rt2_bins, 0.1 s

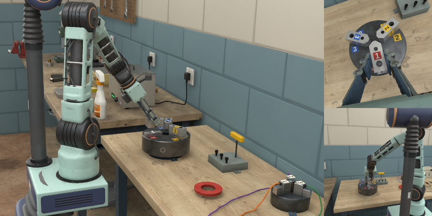R 389 252 154, 58 -2 -82, -1 -100 1, 30. Base. Camera -259 -1382 690, 37 89 -27, 93 -38 3

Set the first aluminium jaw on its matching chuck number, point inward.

0 128 128 127 129 128 128 253 128 128 128
